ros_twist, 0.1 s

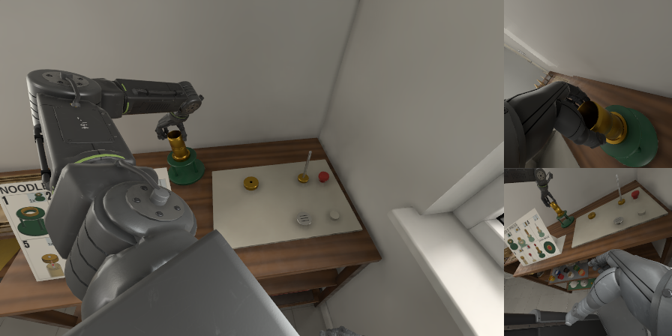R 205 -28 1015, -79 44 -42, 60 70 -39, 81, tips 13 -10 103, 18 89 104, 3 89 105, -11 90 102, -24 88 86. L 277 710 1011, -1 0 -100, 52 -86 0, 60, tips 13 -3 104, 18 -76 105, 4 -75 105, -11 -76 102, -24 -77 91. Base. Head 50 47. Camera 103 63 1502, 43 52 -73, 77 -64 0

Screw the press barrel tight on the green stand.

right_twist: {linear: {x: 0.000, y: 0.000, z: 0.000}, angular: {x: 0.00, y: 0.00, z: 0.00}}
right_gripper: {position: 0.081}
right_thumb: {thumb_x: 0.000, thumb_y: 0.000, thumb_z: 0.000}
right_index: {index_x: 0.000, index_y: 0.000, index_z: 0.000}
right_middle: {middle_x: 0.000, middle_y: 0.000, middle_z: 0.000}
right_ring: {ring_x: 0.000, ring_y: 0.000, ring_z: 0.000}
right_little: {little_x: 0.000, little_y: 0.000, little_z: 0.000}
left_twist: {linear: {x: 0.000, y: 0.000, z: 0.000}, angular: {x: 0.00, y: 0.00, z: 0.00}}
left_gripper: {position: 0.060}
left_thumb: {thumb_x: 0.000, thumb_y: 0.000, thumb_z: 0.000}
left_index: {index_x: 0.000, index_y: 0.000, index_z: 0.000}
left_middle: {middle_x: 0.000, middle_y: 0.000, middle_z: 0.000}
left_ring: {ring_x: 0.000, ring_y: 0.000, ring_z: 0.000}
left_little: {little_x: 0.000, little_y: 0.000, little_z: 0.000}
cmd_vel: {linear: {x: 0.000, y: 0.000}, angular: {z: 0.00}}
head: {pan: 0.00, tilt: 0.00}
